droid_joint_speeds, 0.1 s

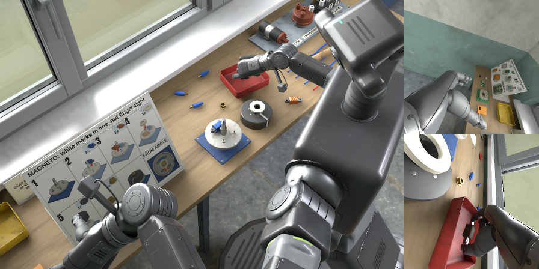R joints -10 30 12 96 42 -44 -64, 422 -447 40, 36 -43 -83, 77 64 0, 39, tips 15 10 124, 15 83 125, 6 45 62, -10 43 56, -22 42 51. L joints 32 112 -20 135 -121 81 -22, 376 479 462, 76 -1 -65, 11 -98 14, 96, tips 15 12 123, 21 -106 124, 4 -106 125, -13 -107 122, -28 -104 102. Torso joints 332. Base. Camera -7 601 1237, 30 -50 -81, -87 -49 -2

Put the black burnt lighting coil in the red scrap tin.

[0.03, -0.02, -0.06, -0.16, 0.04, 0.13, -0.09, 0.75, 0.000, 0.000, 0.000, 0.000, 0.000, 0.000, 0.000, 0.000, 0.000, 0.000, 0.000, 0.000, 0.000, 0.000, 0.000, 0.00, 0.00, 0.00, 0.00, 0.00, 0.00, 0.00, 0.00, 0.000, 0.000, 0.000, 0.000, 0.000, 0.000, 0.000, 0.000, 0.000, 0.000, 0.000, 0.000, 0.000, 0.000, 0.000, 0.000, 0.000, 0.000, 0.00]
